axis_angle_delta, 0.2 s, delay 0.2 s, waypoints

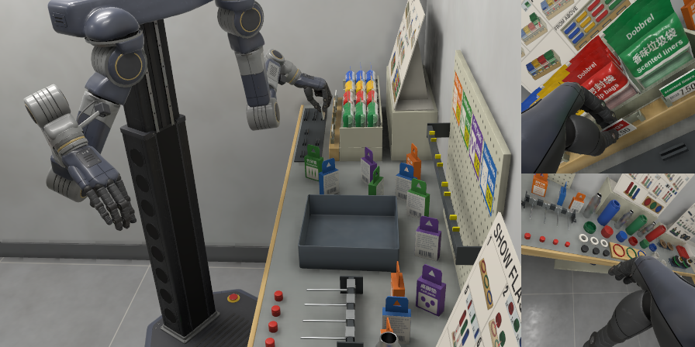R 290 -445 1108, 0 -1 -100, 100 0 0, 96, tips 15 -12 123, 21 106 124, 4 106 125, -13 107 122, -28 104 102. L 90 566 915, 22 15 -96, -79 -55 -27, 0, tips 15 -39 124, 23 -52 125, 7 -53 125, -10 -43 56, -22 -42 51. Base. Camera 1200 -979 1708, -60 64 -48, 76 64 -9

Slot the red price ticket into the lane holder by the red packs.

right position: 0.0 0.1 0.0; rotation: 0.94 0.35 -0.04 0.4; thumb: 0.0 0.0 0.0
left position: 3.3 1.2 -0.6; rotation: 0.53 -0.81 0.22 0.3; thumb: 0.2 -1.3 -0.4; index: -0.2 0.7 -0.2; middle: -0.1 0.7 -0.3; ring: 0.1 0.1 0.0; little: 0.1 0.1 0.0
base: 0.0 0.0 0.0
